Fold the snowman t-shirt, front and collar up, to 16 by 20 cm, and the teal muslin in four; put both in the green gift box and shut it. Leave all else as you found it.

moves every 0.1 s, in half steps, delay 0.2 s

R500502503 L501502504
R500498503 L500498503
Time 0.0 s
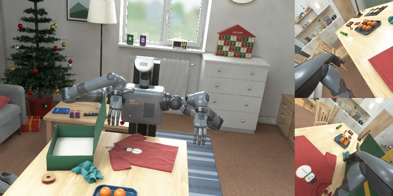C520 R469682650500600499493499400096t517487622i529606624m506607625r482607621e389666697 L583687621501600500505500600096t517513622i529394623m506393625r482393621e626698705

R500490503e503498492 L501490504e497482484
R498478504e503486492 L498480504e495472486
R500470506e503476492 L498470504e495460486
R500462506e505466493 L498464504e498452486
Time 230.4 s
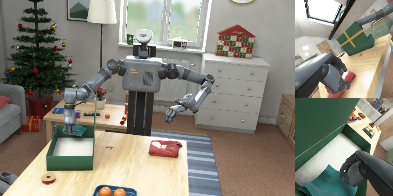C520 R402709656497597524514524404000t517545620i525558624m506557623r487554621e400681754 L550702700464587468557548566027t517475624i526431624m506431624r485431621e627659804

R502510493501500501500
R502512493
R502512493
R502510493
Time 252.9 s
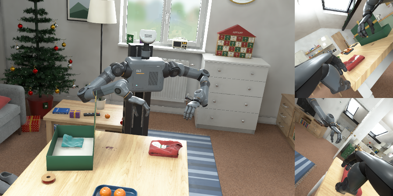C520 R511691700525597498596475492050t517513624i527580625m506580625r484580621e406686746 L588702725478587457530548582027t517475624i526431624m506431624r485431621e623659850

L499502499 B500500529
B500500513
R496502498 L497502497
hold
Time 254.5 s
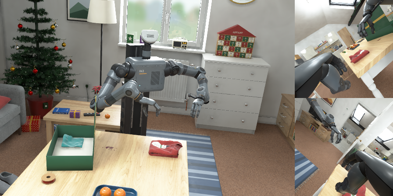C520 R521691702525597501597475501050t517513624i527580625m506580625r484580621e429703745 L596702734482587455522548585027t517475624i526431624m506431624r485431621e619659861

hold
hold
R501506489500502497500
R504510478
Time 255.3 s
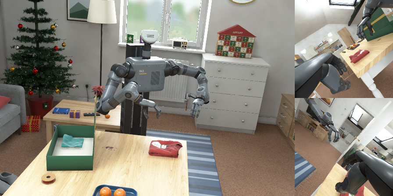C520 R523693695529596500596471499050t517513624i527580625m506580625r484580621e435706746 L596702734482587455522548585027t517475624i526431624m506431624r485431621e619659861

R505520458499504490500
R505522455498504489500
R501524453499504490500
R497524454499504490500e516504497
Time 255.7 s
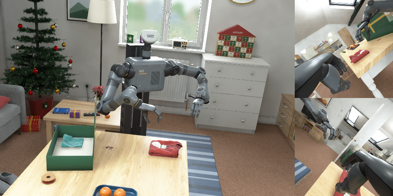C520 R524697686536593499593464496050t517513624i527580625m506580625r484580621e437706746 L596702734482587455522548585027t517475624i526431624m506431624r485431621e619659861

R497524454499504487500
R497526454499504487500
R495526456498502489500
R494528457498502489500
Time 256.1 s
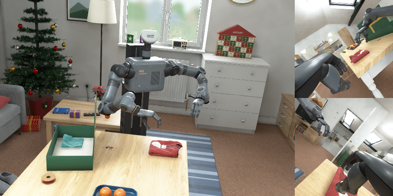C520 R524702675545589497589455494050t517513624i527580625m506580625r484580621e440707745 L596702734482587455522548585027t517475624i526431624m506431624r485431621e619659861

R494526460498502489500
R494524463499502490500
R496524466499502490500
R496524469499502490500
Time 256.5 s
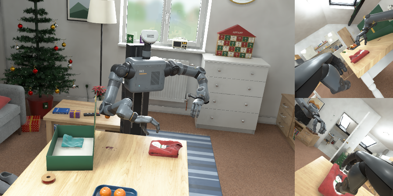C520 R523706667551586496585449493050t517513624i527580625m506580625r484580621e442707744 L596702734482587455522548585027t517475624i526431624m506431624r485431621e619659861

R497520473499502490500
R497516476499502493500
R498510486499500496500
hold
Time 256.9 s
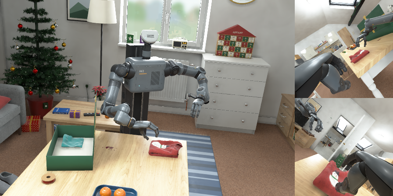C520 R523710660557582495582443493050t517513624i527580625m506580625r484580621e445707742 L596702734482587455522548585027t517475624i526431624m506431624r485431621e619659861

hold
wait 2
R500504500
R500508500
R501510499500502500500t500501500
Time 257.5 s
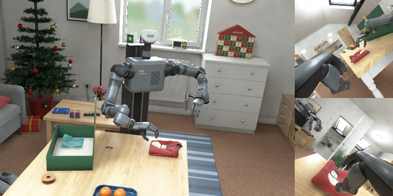C520 R522711660558581495581442493050t517513624i527580625m506580625r484580621e445707742 L596702734482587455522548585027t517475624i525431624m506431624r485431621e619659861

R503510497
R503512497501502501500m500499500r500499500
R503512497i500499500
R503514497499502501500
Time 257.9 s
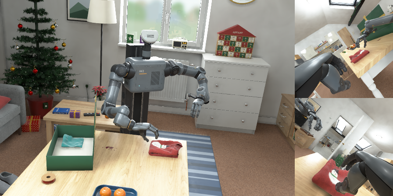C520 R523712660558581495581442492049t517514624i527580625m506580625r484580621e445707742 L596702734482587455522548585027t517475624i526431624m506431624r485431621e619659861

R503514497499502501500t500502500m500499500r500499500
R501512499t500501500i500499500
R501512499
R501514499501502501500t500501500i500499500r500499500
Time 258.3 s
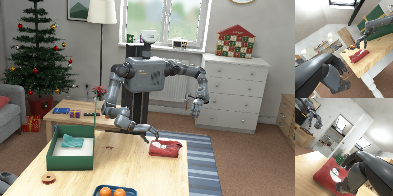C520 R524715659557582494582443491048t517515624i526579625m506579625r485579621e446707743 L596702734482587455522548585027t517475624i526431624m506431624r485431621e619659861

R503512500
R503512500i500499500m500499500
R503514497499500501500
R503514497
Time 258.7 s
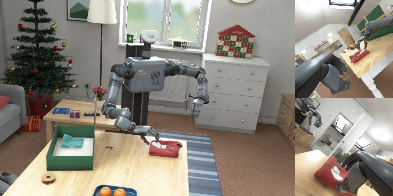C520 R524717659556582494582443490046t517516624i526578625m506578625r485578621e446708743 L596702734482587455522548585027t517475624i526431624m506431624r485431621e619659861

R503512500r500499500
R503512500
R501514499
R501514499501500501500m500499500r500498500
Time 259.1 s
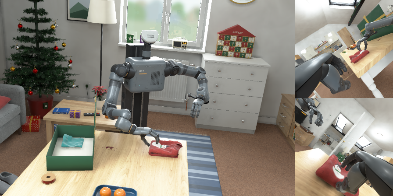C520 R525720659556583493582444490045t517516624i526577625m506578625r485577621e447708743 L596702734482587455522548585027t517475624i526431624m506431624r485431621e619659861

R501514499t500501500i500499500r500499500
R501512499
R503512500499500501500
R503512500
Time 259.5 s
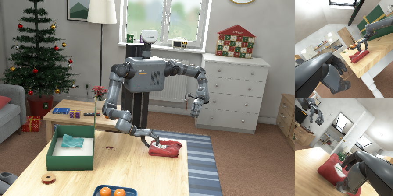C520 R525722658555583494583445490044t517516624i526577625m506577625r485576621e447708743 L596702734482587455522548585027t517475624i526431624m506431624r485431621e619659861

R500514500
R500512500501500501500
R500502500500500500500t499499500
hold
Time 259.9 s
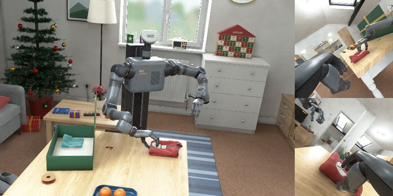C520 R525724658555584493583445490042t517518623i526577625m506577625r485576621e447708743 L596702734482587455522548585027t517475624i526431624m506431624r485431621e619659861

hold
hold
R500502500
hold
hold
